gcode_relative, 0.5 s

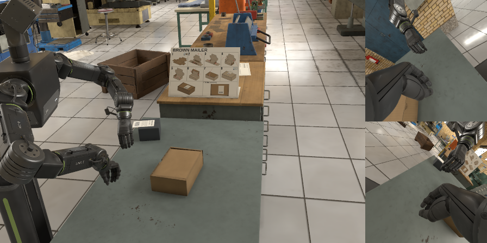R 332 -151 109, 0 0 -100, 21 98 0, 5, tips 13 31 105, 18 48 106, 3 48 105, -10 48 102, -23 50 92. L 370 65 143, 0 0 -100, -6 100 0, 4, tips 12 -31 104, 18 -47 106, 3 -48 105, -11 -49 102, -23 -50 92. Base. Camera 648 -1323 900, -1 90 -43, 100 -2 -6

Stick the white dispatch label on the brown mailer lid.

T1 G91 G1 X0.4 Y0.2 Z-0.1 A0.0 B0.0 C0.0 S5.0
T2 G91 G1 X0.4 Y0.2 Z-0.2 A0.0 B0.0 C0.0 S56.1
T2 M100 (thumb) -0.4 32.4 0.9
T2 M100 (index) 2.2 -32.2 1.2
T2 M100 (middle) 1.0 -26.8 2.8
T2 M100 (ring) 2.0 18.3 -27.2
T2 M100 (little) 6.1 16.5 -15.0
